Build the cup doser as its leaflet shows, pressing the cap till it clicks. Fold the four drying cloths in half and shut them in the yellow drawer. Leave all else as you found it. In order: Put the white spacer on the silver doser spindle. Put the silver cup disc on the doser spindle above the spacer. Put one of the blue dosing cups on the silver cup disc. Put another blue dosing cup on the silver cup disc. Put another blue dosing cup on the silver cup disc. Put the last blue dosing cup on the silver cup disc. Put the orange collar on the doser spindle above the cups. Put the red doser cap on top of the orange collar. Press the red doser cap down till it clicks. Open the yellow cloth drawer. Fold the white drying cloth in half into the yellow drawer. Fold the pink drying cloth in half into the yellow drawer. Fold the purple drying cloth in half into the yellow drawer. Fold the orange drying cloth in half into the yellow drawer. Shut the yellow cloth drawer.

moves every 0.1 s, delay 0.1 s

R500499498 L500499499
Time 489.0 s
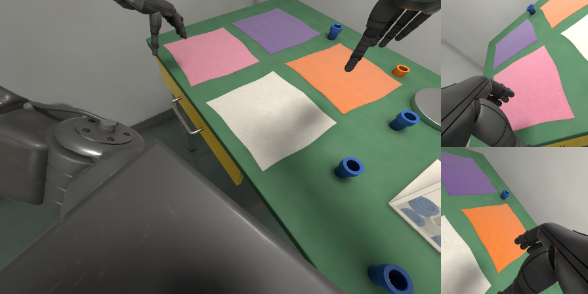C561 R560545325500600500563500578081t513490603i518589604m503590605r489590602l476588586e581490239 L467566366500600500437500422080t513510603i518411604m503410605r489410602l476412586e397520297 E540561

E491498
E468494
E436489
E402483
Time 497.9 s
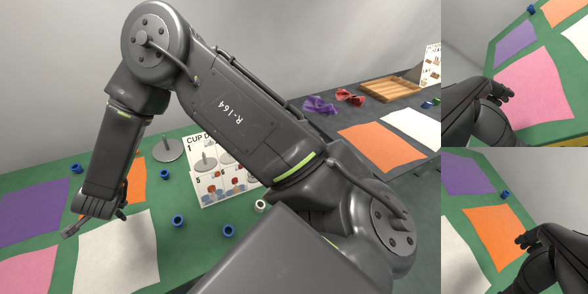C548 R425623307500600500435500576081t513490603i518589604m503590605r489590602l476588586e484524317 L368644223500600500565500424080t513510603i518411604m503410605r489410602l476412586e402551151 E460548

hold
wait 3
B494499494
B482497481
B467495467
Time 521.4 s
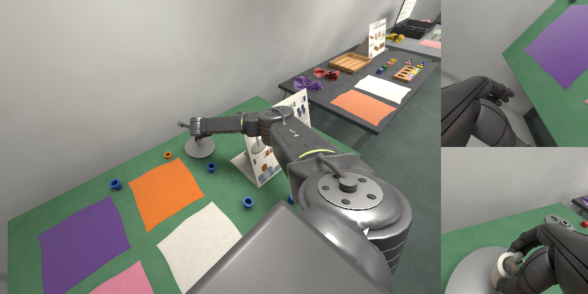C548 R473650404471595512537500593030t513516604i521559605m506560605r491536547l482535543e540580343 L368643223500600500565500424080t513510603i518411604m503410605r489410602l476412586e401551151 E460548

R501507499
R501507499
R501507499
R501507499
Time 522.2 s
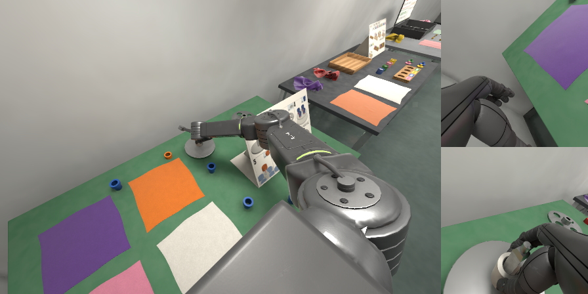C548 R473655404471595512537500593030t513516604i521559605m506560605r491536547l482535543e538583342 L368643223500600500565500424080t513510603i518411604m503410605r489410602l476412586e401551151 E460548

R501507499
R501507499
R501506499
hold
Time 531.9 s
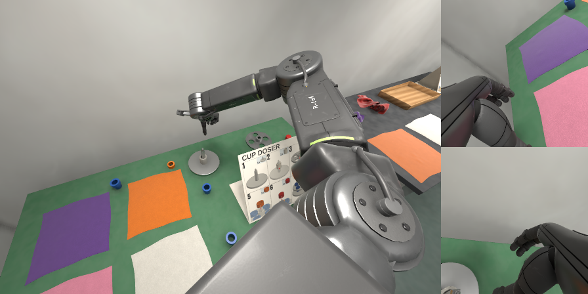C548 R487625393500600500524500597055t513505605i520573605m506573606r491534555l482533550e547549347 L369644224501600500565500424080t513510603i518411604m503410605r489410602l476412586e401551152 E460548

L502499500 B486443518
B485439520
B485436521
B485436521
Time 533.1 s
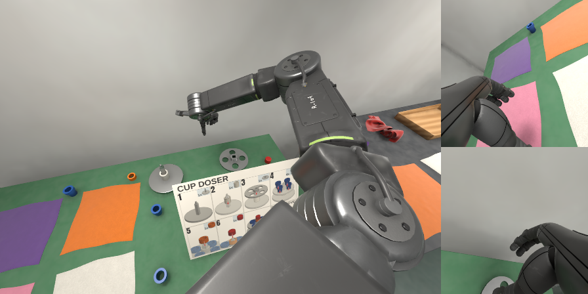C548 R485625392500600500524500597055t513505605i520573605m506573606r491534555l482533550e544549347 L367643223500600500565500424080t513510603i518411604m503410605r489410602l476412586e400551151 E460548

hold
hold
hold
hold
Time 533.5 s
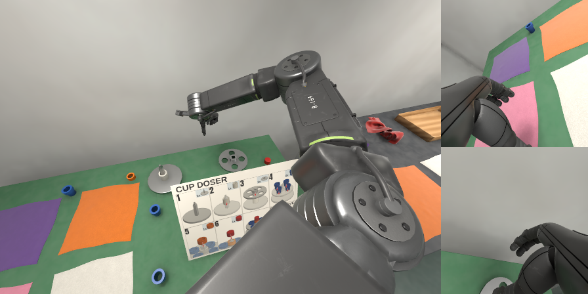C548 R485625392500600500524500597055t513505605i520573605m506573606r491534555l482533550e546549348 L368643223500600500565500424080t513510603i518411604m503410605r489410602l476412586e401551151 E460548

hold
R506504500500501500500
R509508499500502500500
R513514498500503500500
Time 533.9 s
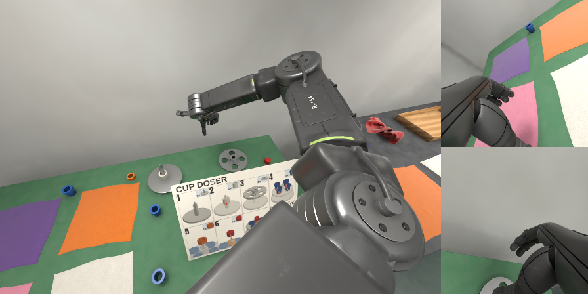C548 R486626392500600500525500597055t513505605i520573605m506573606r491534555l482533550e546549347 L368643223500600500565500424080t513510603i518411604m503410605r489410602l476412586e401551151 E460548

R517519498500505500500
R522523498500506500500
R525526499500507500500
R527529498500507500500
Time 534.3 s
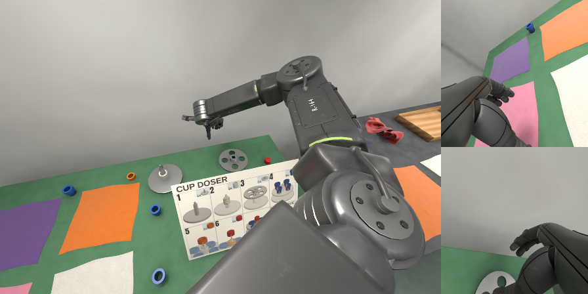C548 R492632392500600500530500595055t513505605i520573605m506573606r491534555l482533550e548551348 L368643224500600500565500424080t513510603i518411604m503410605r489410602l476412586e402551151 E460548

R527529498500507500500
R527530498500507500500
R527529498500507500500
R527529498500507500500
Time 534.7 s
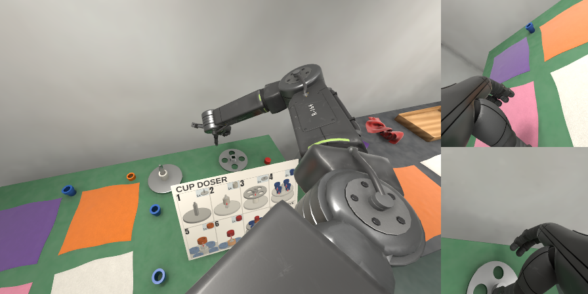C548 R500642392500600500537500593055t513505605i520573605m506573606r491534555l482533550e551556347 L368643223500600500565500424080t513510603i518411604m503410605r489410602l476412586e401551151 E460548

R527529497500507501500
R527529498500507501500e508518497
R527528498500507500500e509518496
R526527498500507500500e505517497
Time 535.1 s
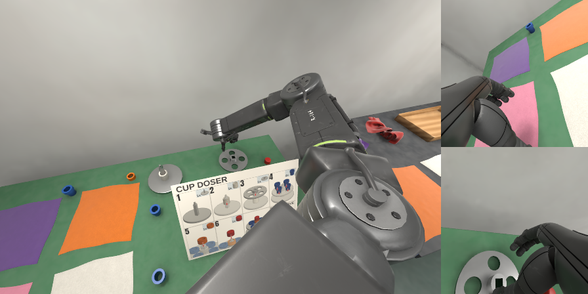C548 R509652391500600500545500589055t513505605i520573605m506573606r491534555l482533550e553560346 L368643224500600500565500424080t513510603i518411604m503410605r489410602l476412586e401551151 E460548

R523525498500506500500
R519520498500505500500
R515515498500504500500
R510509499
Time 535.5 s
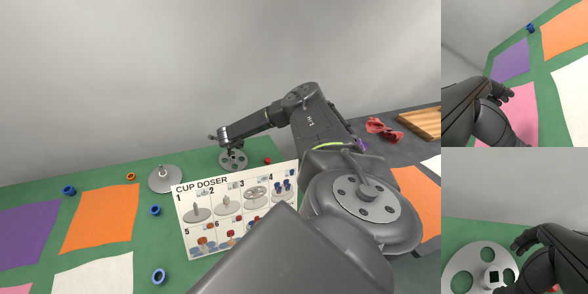C548 R516660391500600499551501586055t513505605i520573605m506573606r491534555l482533550e555566345 L368644224500600500565500424080t513510603i518411604m503410605r489410602l476412586e401551151 E460548

hold
R502501499
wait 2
R500502499t500502500i500499500m500499500
R500506499t500511500i500494500m499494499r500500499l500500499
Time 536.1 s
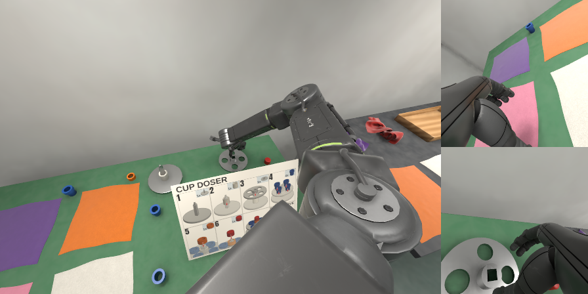C548 R517662391500600500552500585055t513505605i520573605m506573606r491534555l482533550e555567345 L368644224500600500565500424080t513510603i518411604m503410605r489410602l476412586e401551151 E460548

R500511499t500503500i500498500m500498499r501500500l501500500
R500515500t500499500r500500501
R500518500i500502500m500502500r500500501
R501520499501500500500
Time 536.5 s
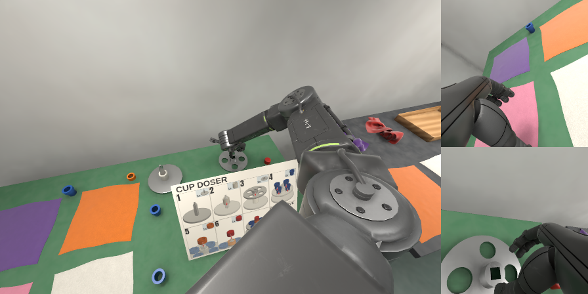C548 R517665391500600499552501585047t513510605i520570605m506570605r492534555l482533550e553569345 L368644224500600500565500424080t513510603i518411604m503410605r489410602l476412586e401551151 E460548

R500520499
R500519499
R501516499
R500512499
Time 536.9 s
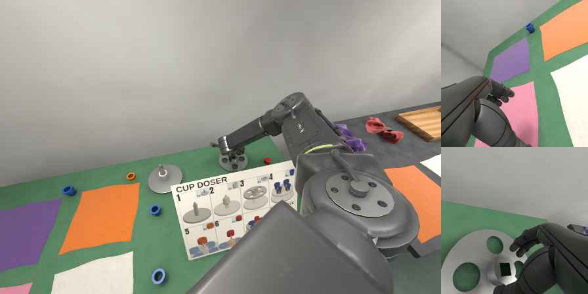C548 R517672391500600500552500585050t513508605i520571605m505571605r492534556l483533550e550573345 L368644224500600500565500424080t513510603i518411604m503410605r489410602l476412586e401551151 E460548

R501507499
hold
hold
hold
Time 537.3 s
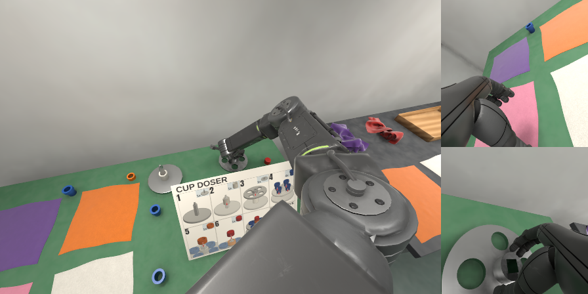C548 R517675391500600500552500585050t513508605i520571605m505571605r492534556l483533550e548575344 L368644224500600500565500424080t513510603i518411604m503410605r489410602l476412586e401551151 E460548

Rt500503500i500497500m500498501
Rt500505500i500495500m500495501
Ri500495500m500495500
Rt500504500i500495500m500495500
Rt500504500i500495500m500494500
Rt500504500i500495500m500495500
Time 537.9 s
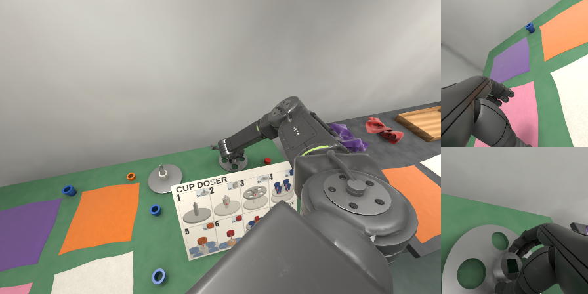C548 R517675391500600500552500585040t513512605i520565605m505565605r492534556l483533550e548575344 L368644224500600500565500424080t513510603i518411604m503410605r489410602l476412586e401551151 E460548

Rt499504500i500495500m500494500
Rt499504500i500495500m500494500
Rt500501500i500499500m500499500
Rt501516496i499493498m500493497r500500498l500500499
Rt503531490i498485496m499486494l500500498
Rt505540482i498480493m499481491r500500497
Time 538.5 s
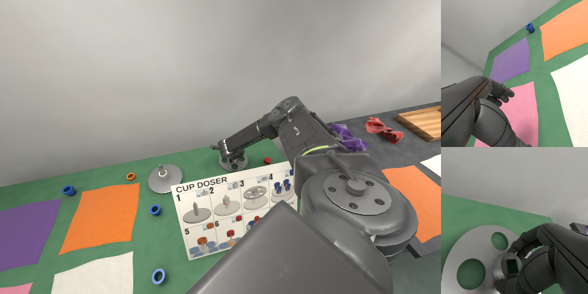C548 R517675391500600500552500585030t513517605i520560605m505559606r492534555l483533550e548575344 L368644224500600500565500424080t513510603i518411604m503410605r489410602l476412586e401551151 E460548

Rl501500498
Rt505539482i497478493m500479491r500500498l501500498
Rr500500498
Rr500500498l500500498
hold
Rr500500498l500500498
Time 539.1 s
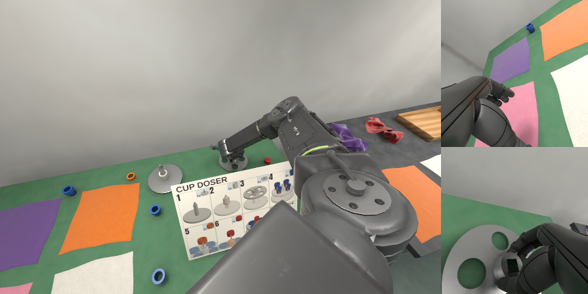C548 R517675391500600500552500585028t512519605i520559605m505558605r492533551l483533546e548575344 L368644224500600500565500424080t513510603i518411604m503410605r489410602l476412586e401551151 E460548

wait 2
R501497500r500501498l500501499
R501494500
R501491500
R501489500
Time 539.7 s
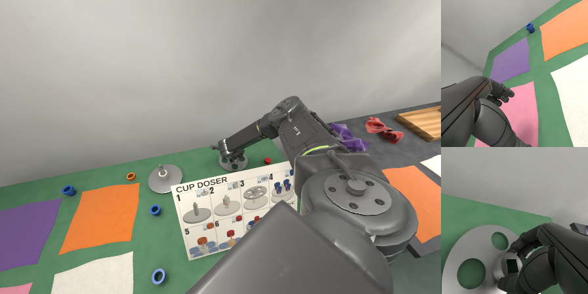C548 R517675390500600500552500585028t513519605i520559606m505558605r492534548l482534544e549575344 L368644223500600500565500424080t513510603i518411604m503410605r489410602l476412586e401551151 E460548

R500490499
Rt506539481i497478492r499501499l500501499
R501492498
hold
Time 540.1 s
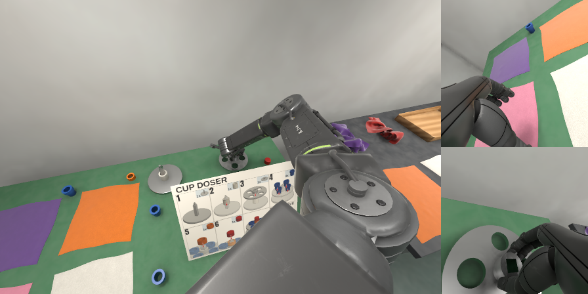C548 R517673390500600500552500585027t514519605i521559606m505558605r492535547l482534543e550573344 L368643223500600500565500424080t513510603i518411604m503410605r489410602l476412586e401551151 E460548

hold
R500496499
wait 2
Rt502539481m499480491r500501500
hold
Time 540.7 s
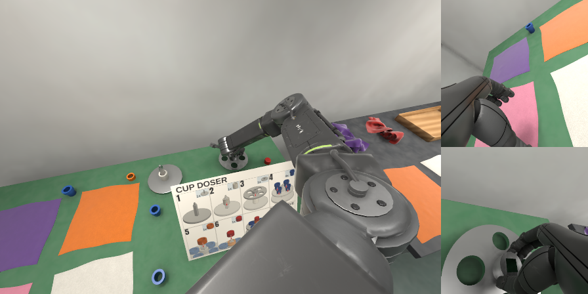C548 R517672390500600500552500585027t515519605i521559606m505558605r491535547l482535543e550573344 L368643223500600500565500424080t513510603i518411604m503410605r489410602l476412586e401551151 E460548

R500496498
hold
hold
hold
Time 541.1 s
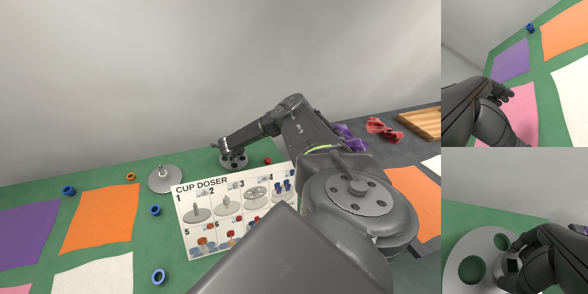C548 R517672390500600500552500585027t514519604i520559606m502558605r491536547l482535543e550573344 L368643223500600500565500424080t513510603i518411604m503410605r489410602l476412586e401551151 E460548

R500492499
R500486499
R500479498
R500473498
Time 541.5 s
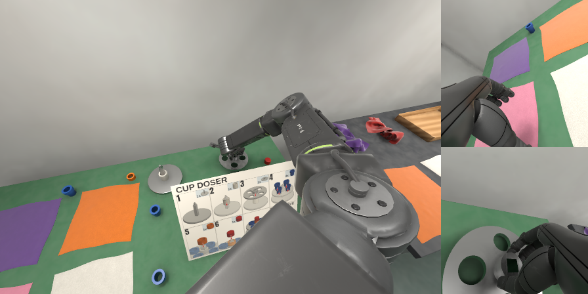C548 R517671390500600500552500585027t514519604i520559606m502558606r491536547l482535543e551572344 L368643223500600500565500424080t513510603i518411604m503410605r489410602l476412586e401551151 E460548

R500469498500499500500t502538482m502480490
R497467499500498500500
R493468499500496500500
R487469499500495500500
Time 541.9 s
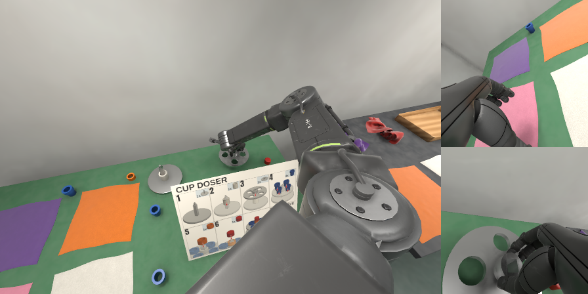C548 R517662390500600500551500586027t513519604i520559606m503558606r491536547l482535543e555567345 L368643223500600500565500424080t513510603i518411604m503410605r489410602l476412586e401551151 E460548

R481470500500494500500
R476470501500494500500e492487504
R473471501500494500500e487488505
R471472501500494500500
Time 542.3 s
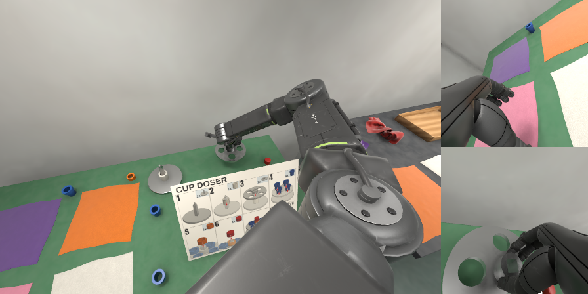C548 R511653390500600500546500589027t513519604i520559606m503558606r491536547l482535543e556563345 L368643223500600500565500424080t513510603i518411604m503410605r489410602l476412586e401551151 E460548

R471472500500494500500
R472473500500494500500
R473472500500494500500
R474472500500493500500
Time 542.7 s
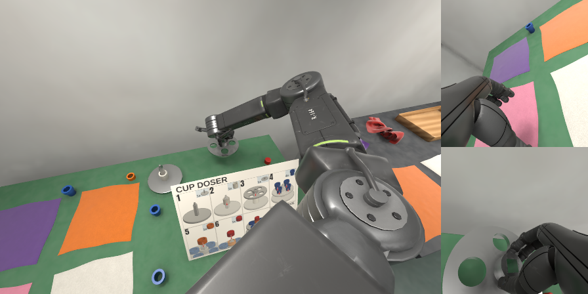C548 R502645391500600500540500592027t513519604i520559606m503558606r491536547l482535543e552559346 L368643223500600500565500424080t513510603i518411604m503410605r489410602l476412586e402551151 E460548

R475472500500492500500
R476473499500491500500
R477474499500492501500
R479476499500492501500
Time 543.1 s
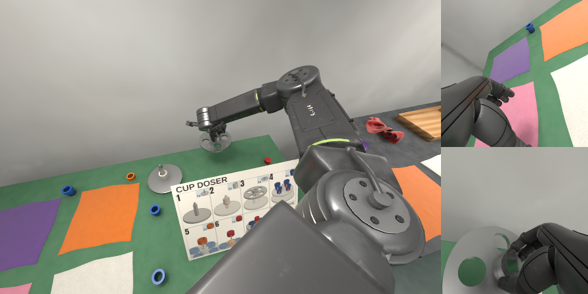C548 R493637391500600500532500595027t513519604i520559606m503558606r491536547l482535543e549556347 L368643223500600500565500424080t513510603i518411604m503410605r489410602l476412586e402551151 E460548

R483480499500494500500
R487484499500495500500
R493489499
Rt502538482i497477491
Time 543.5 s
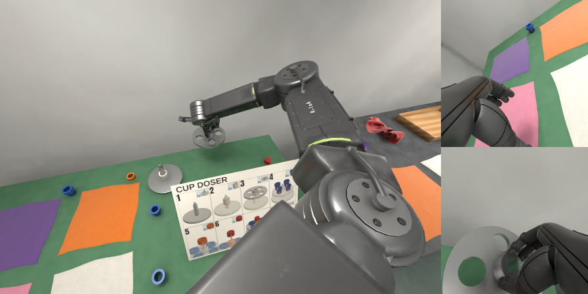C548 R487631391500600500524500597027t513519604i520559606m503558606r491536547l482535543e547554347 L368643223500600500565500424080t513510603i518411604m503410605r489410602l476412586e402551151 E460548

hold
hold
hold
hold
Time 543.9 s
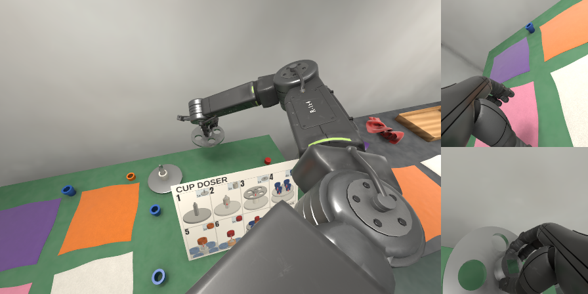C548 R486630391500600500523500597027t510519604i522558605m503558606r491536547l482535543e546553347 L368643223500600500565500424080t513510603i518411604m503410605r489410602l476412586e402551151 E460548

B501502499
B503509497
Rt506539482m501478489 B506519494
B509529490
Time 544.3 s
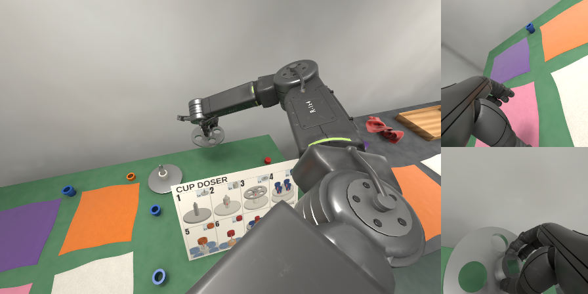C548 R485630391500600500523501597027t510519604i522557605m503558606r491536547l482535543e545553347 L368643223500600500565500424080t513510603i518411604m503410605r489410602l476412586e400551150 E460548

B512538487
R496495496 B514546485
Rt507539482m503478489 B517552483
B519556481
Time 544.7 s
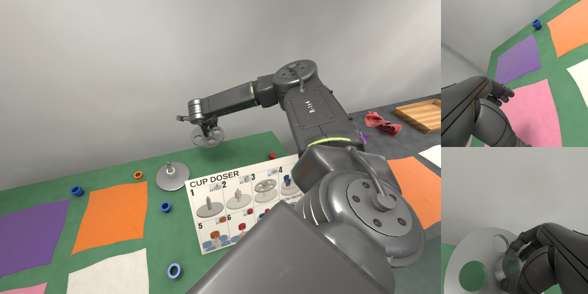C548 R485630391500600500523500597026t510519604i522557605m501558606r491536547l482535543e545553347 L367643223500600500565500424080t513510603i518411604m503410605r489410602l476412586e401551150 E460548

Rt507539482i495478491m500479490 B519559480
Rt508540482i494478491m496481492 B519561480
B520561480
Rt509540482m500479490 B520559480
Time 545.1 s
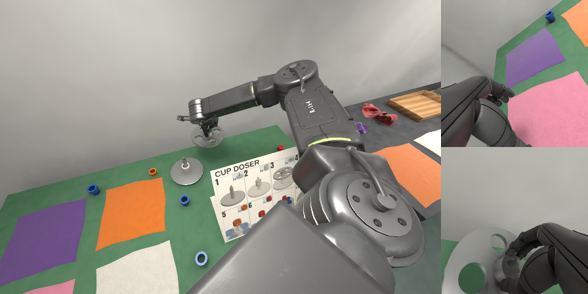C548 R486630391500600500523500597027t510518604i521557605m505559606r491536547l482535543e546553347 L368643223500600500565500424080t513510603i518411604m503410605r489410602l476412586e401551151 E460548

B518555481
B516549483
B514542486
Rt506541481i496478491m499481491 B511535489
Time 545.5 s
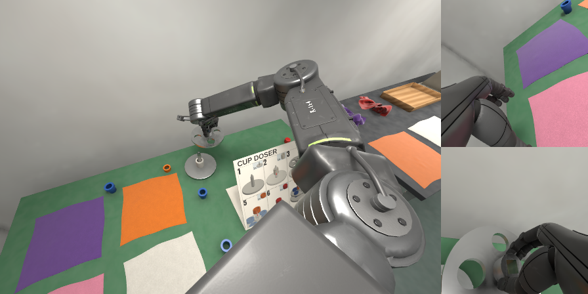C548 R486630392500600500523500597027t513518605i521557605m506558605r491536547l482535543e548553348 L368644224501600500565500424080t513510603i518411604m503410605r489410602l476412586e403551151 E460548

B508526492
B505516495
B502507497
B501509492
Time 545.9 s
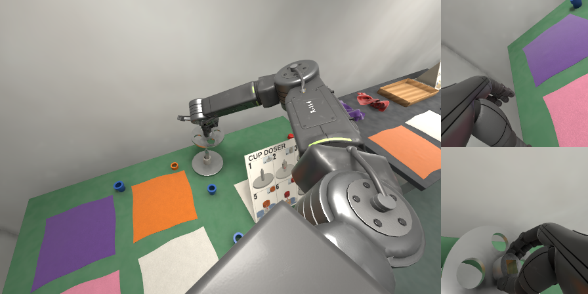C548 R486630392500600500523500597028t513518605i521557605m508558605r491536547l482535543e548553348 L369644224501600500565500424080t513510603i518411604m503410605r489410602l476412586e403551151 E460548

B502520482
B505533471
B507543463
B508551457
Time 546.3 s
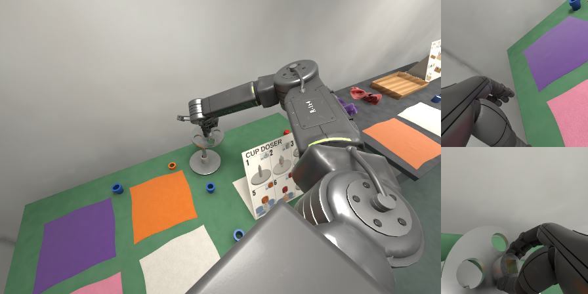C548 R485631391499600499523501597028t513518605i521557605m508558605r491536547l482535543e543553346 L367642222499600499565500424080t513510603i518411604m503410605r489410602l476412586e399551149 E460548

B508554455
B508552455
Rt507541481 B508546460
B506537467
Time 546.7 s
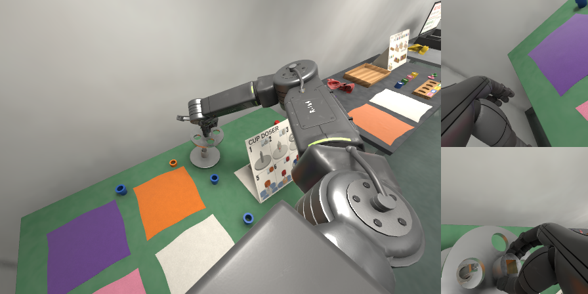C548 R486630392500600500523500597028t513518605i521557605m508558605r491536547l482535543e547553346 L368644224501600500565500424080t513510603i518411604m503410605r489410602l476412586e399551152 E460548

B504525478
B502512489
hold
hold
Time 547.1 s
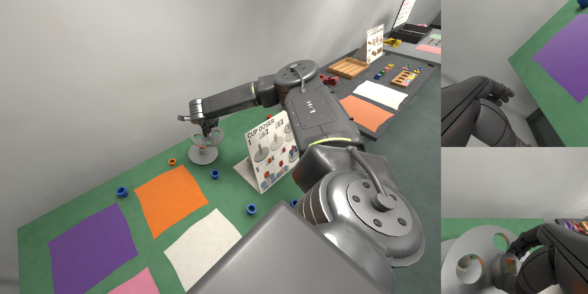C548 R487630392500600500523500597028t517517605i521557605m508558605r491536547l482535543e548553348 L369644224501600500565500424080t513510603i518411604m503410605r489410602l476412586e403551152 E460548

hold
hold
hold
hold
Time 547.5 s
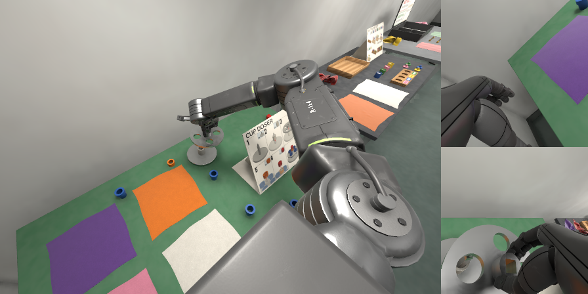C548 R485630391500600500523500597028t517517605i521558605m508558605r491536547l482535543e546553347 L368643223500600500565500424080t513510603i518411604m503410605r489410602l476412586e401551150 E460548

Rt502541481i496478492m497482492
hold
hold
R501497500500499500500
